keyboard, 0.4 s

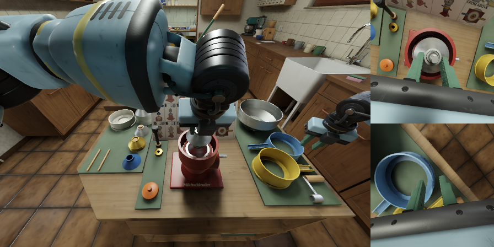R 502 397 315, 10 98 15, 86 -1 -50, 28. L 42 249 249, -1 92 39, 100 1 1, 32. Base. Head 0 42. Camera 1287, 0 67 74, 100 0 0

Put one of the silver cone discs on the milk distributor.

L> f13 x6
